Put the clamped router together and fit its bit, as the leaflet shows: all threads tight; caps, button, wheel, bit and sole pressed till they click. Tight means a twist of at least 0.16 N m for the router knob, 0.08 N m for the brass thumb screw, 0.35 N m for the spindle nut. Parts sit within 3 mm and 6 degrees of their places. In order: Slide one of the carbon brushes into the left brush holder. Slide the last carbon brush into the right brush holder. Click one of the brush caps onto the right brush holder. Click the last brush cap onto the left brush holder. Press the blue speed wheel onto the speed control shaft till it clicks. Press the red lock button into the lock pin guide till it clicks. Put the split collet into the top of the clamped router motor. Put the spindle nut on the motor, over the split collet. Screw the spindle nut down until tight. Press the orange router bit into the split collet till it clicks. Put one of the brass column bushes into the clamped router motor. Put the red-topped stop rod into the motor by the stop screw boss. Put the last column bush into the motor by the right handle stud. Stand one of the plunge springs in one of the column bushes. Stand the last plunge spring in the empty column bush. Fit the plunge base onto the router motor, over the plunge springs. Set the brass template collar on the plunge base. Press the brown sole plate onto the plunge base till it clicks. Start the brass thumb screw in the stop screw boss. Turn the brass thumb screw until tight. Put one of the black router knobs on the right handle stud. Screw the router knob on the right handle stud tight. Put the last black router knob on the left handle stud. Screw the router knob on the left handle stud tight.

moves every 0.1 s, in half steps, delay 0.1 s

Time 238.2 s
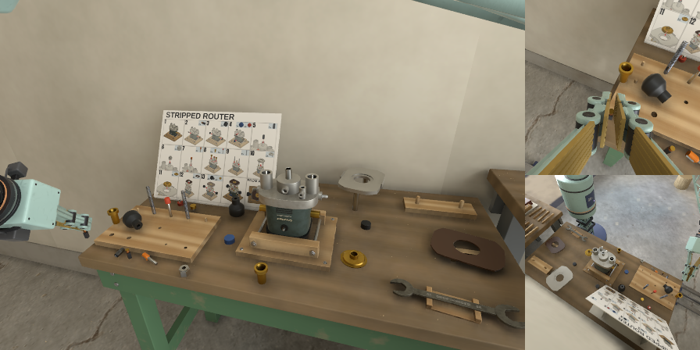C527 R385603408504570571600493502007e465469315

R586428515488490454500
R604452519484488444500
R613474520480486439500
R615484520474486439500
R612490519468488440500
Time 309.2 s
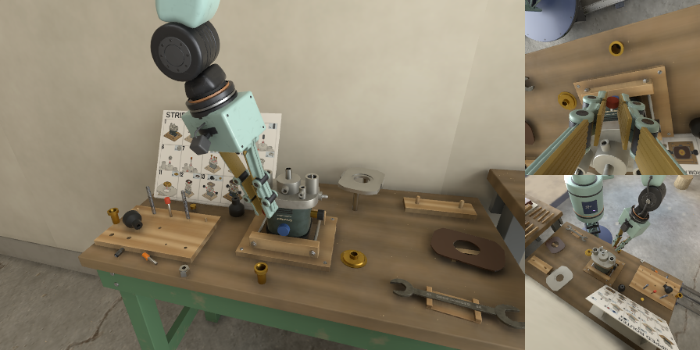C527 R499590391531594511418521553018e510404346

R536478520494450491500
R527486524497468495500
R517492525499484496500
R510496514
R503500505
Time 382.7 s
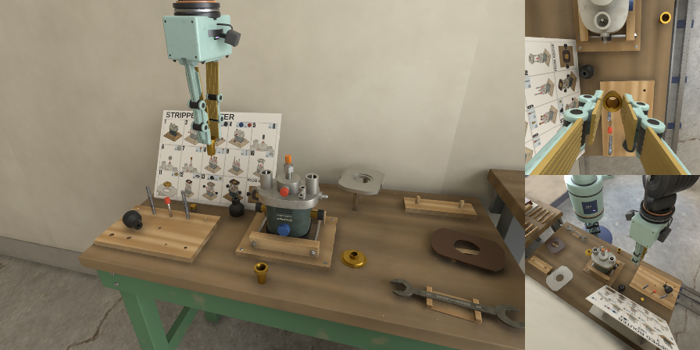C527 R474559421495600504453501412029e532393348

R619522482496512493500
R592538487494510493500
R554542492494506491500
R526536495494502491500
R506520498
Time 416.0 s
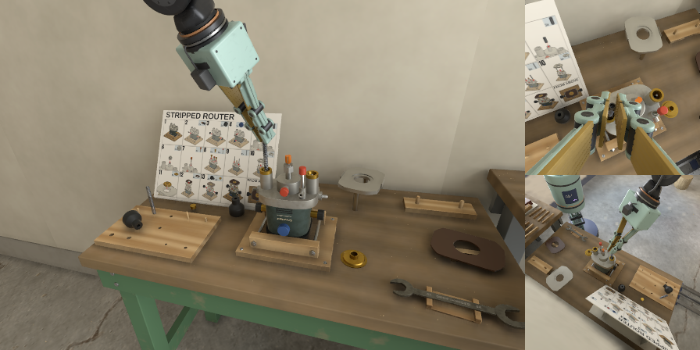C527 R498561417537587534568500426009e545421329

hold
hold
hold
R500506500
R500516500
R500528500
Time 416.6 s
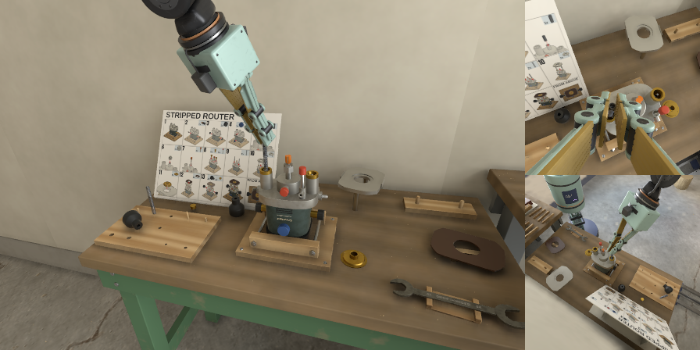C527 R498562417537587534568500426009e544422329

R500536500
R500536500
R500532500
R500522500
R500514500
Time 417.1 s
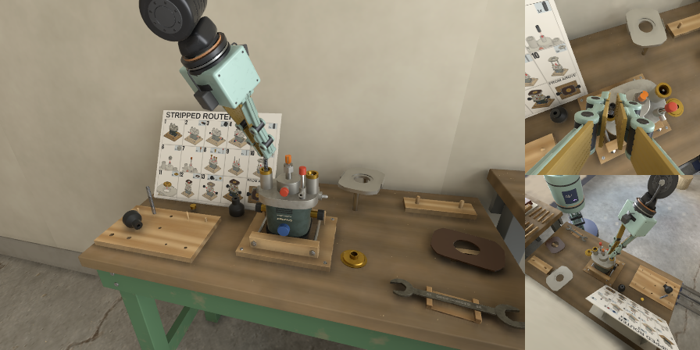C527 R498570417537587534568500426009e542426331

hold
hold
R500502500500500500513
hold
hold
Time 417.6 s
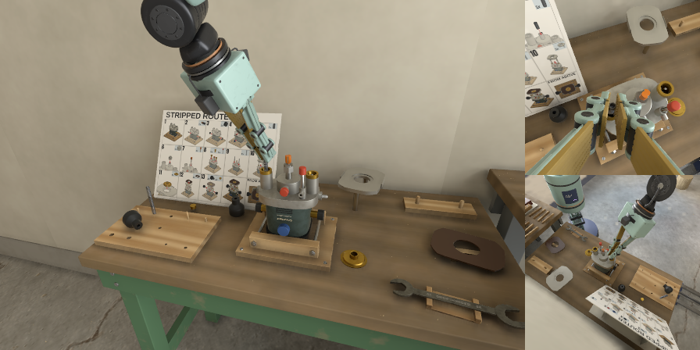C527 R498572417537587534568500426022e541426331

hold
hold
hold
hold
hold
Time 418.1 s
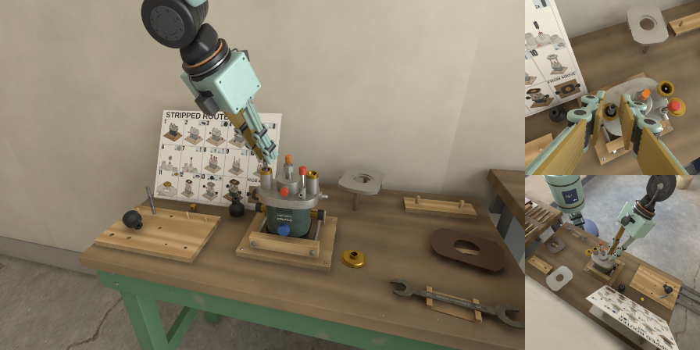C527 R498571417537587534568500426022e542426331

R495486495
R487472489
R481460484
R480460485
R467474494498494501500
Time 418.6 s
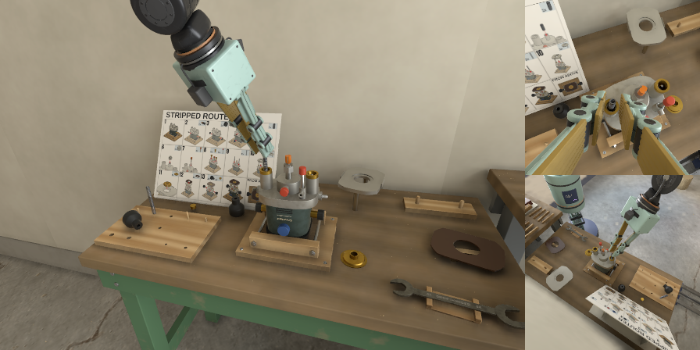C527 R495564414536587534568500426022e542423328

R450492505496486501506
R421516521494474502500
R395530533494464502500
R379542542495456503500
R373548545495452505500
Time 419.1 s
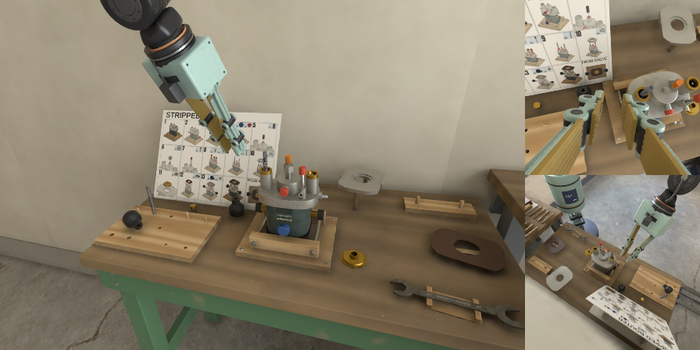C527 R473568420527589537584497446028e534434330

R374550547498452507500
R374552549502450506500
R372554549504450507500
R374552547506450509500
R374552549508450508500
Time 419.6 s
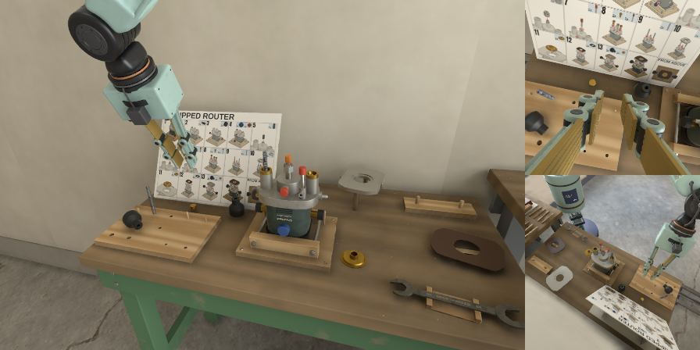C527 R440581432510590542599496485028e521457336

R376552548510452508500
R389548543510458508500
R409538538513464509500
R437524529511474510500
R459516519508482508500
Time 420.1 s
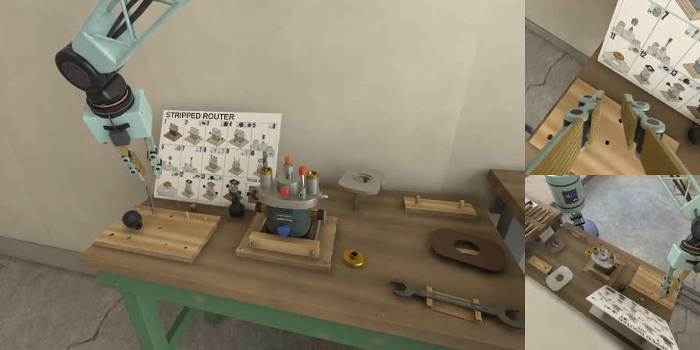C527 R415592441493588547598498517028e514480339

hold
R493500504
hold
hold
R501516502
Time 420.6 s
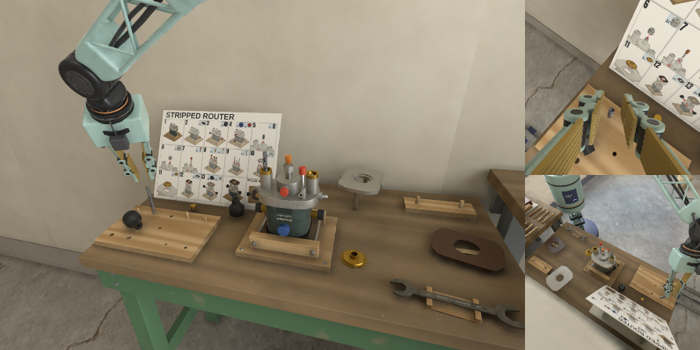C527 R412593442489587549598500521028e514480340

R499530502
R497548503
R498550501502498499500
R498542501
R500526500500500500472
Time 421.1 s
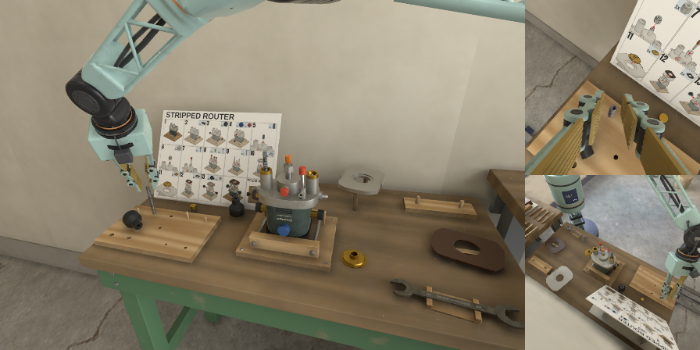C527 R412604443489587549598500522028e512487340

R500508500501500502500
hold
hold
hold
hold
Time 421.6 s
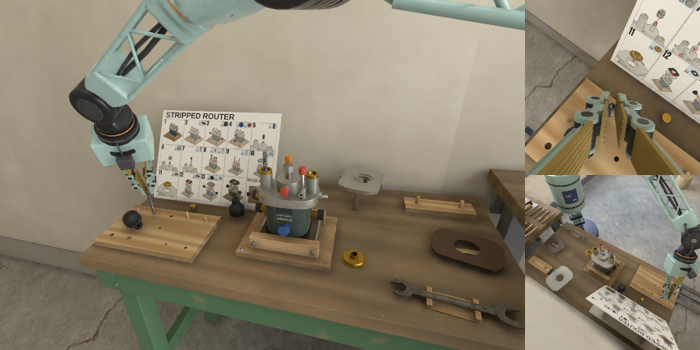C527 R412605443489586549598500522009e512487341

hold
R500486500
R500472500
R500456500
R500452500
R508448498498504501500
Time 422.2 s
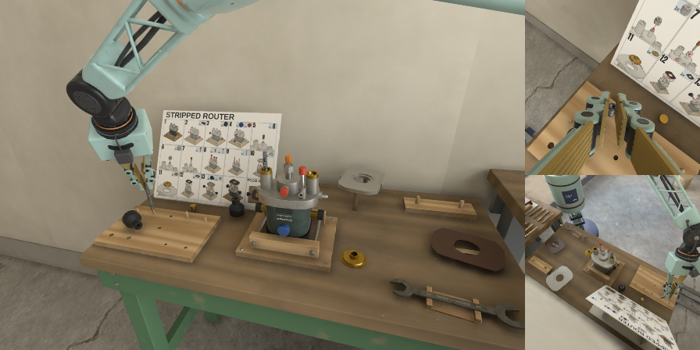C527 R412598443488586549598501522009e513482340

R517440495498508501500
R536418489496514501500
R554396484494520502500
R567378479493526504500
R575376479493528504500
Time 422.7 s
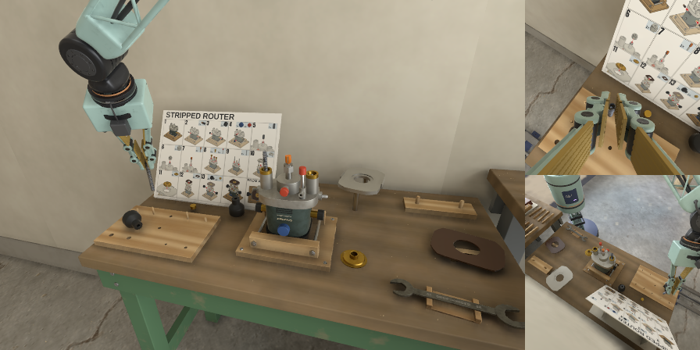C527 R420577440491587549599504511009e521459336

R581382477492532502500
R588386473492536502500
R598398471491540504500
R611412467490544503500
R625436466490550501500
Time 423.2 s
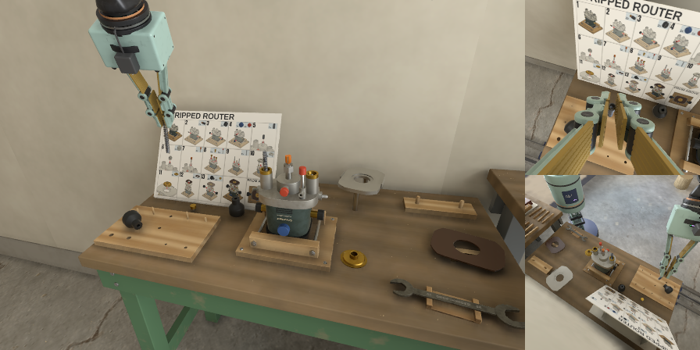C527 R446546432499589546597513477009e537429329

R633456462489554499500
R636476461489558497500
R640490458490560494500
R640500460492560492500
R642500457493560489500
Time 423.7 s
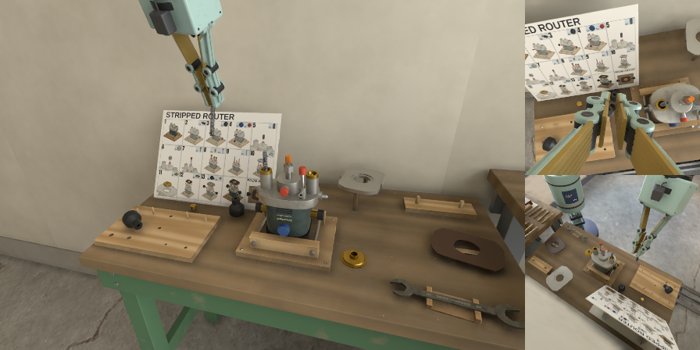C527 R482539422518591536574512433009e551413325

R642500457493560489500
R642504457495560489500
R638520460496560485500
R624538462497554482500
R588564473495540481500
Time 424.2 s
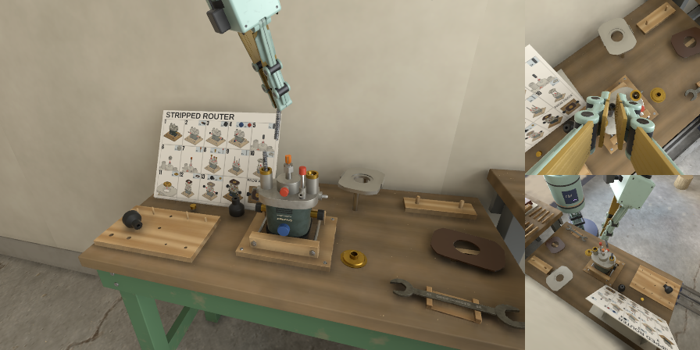C527 R515542412537590522536508407009e561407326

R552578485491524482500
R521570494492512486500
R508548498496506491500
R501520498
R500506500
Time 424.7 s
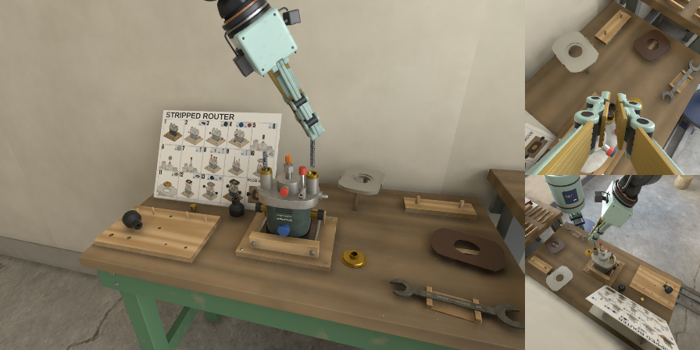C527 R525557408550586511521500402009e554417334

hold
hold
R502506499
R502512499
R500516500
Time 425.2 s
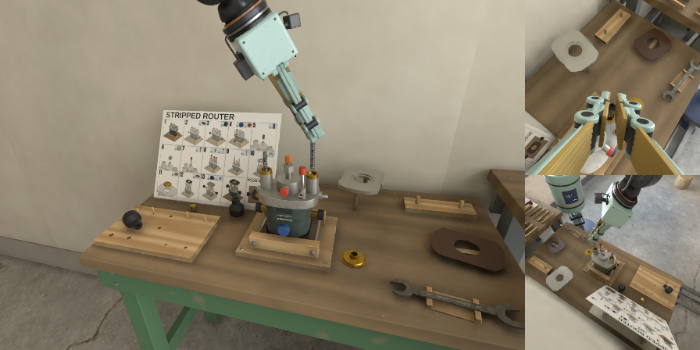C527 R525558408549586511521500402009e554417334

R500514500
R500512500
R500510500
hold
hold
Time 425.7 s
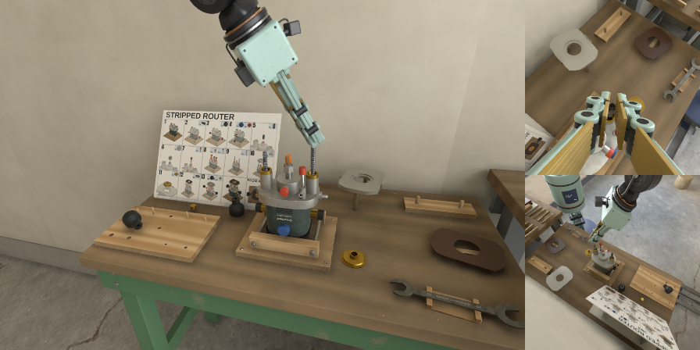C527 R525560408550586511521500402009e554418335

R501506502
R501502502
R500498500
R500492500
R500490500
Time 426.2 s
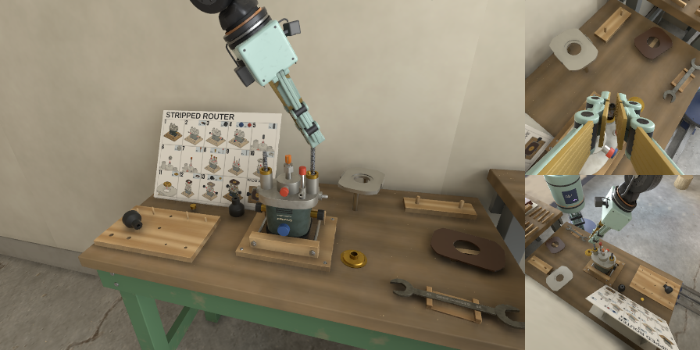C527 R525559408549586511522500402009e554417334

hold
R500498500
hold
hold
hold
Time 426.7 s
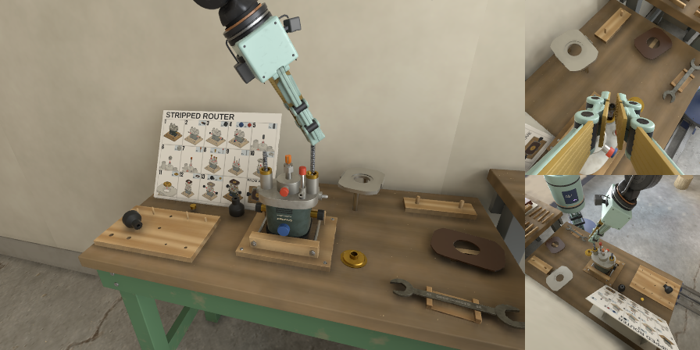C527 R525558408549586511522500402009e554417334

R500502500499500504500
R500502500498498509500
R502500501497498511500
R502500499497500511500
R500502500497502511500
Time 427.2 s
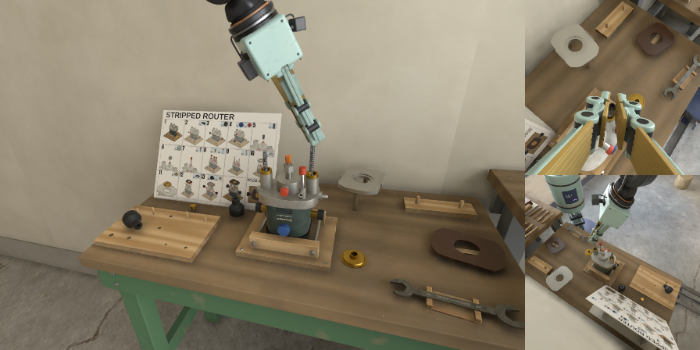C527 R525559409544589510522500402009e558414334

R500502500497500511500
R501502502497500511500
R502500501499500511500
R500502500498500507500
R501506498499500502500
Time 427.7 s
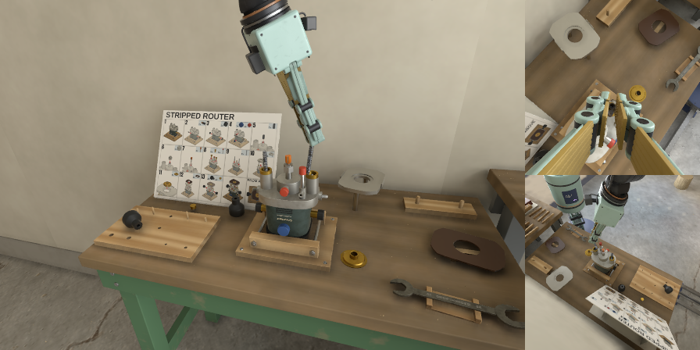C527 R525559409535593508522500402009e562411334

R498510501
R500514500
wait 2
R500512500
R500506500
R500500500
R500494500
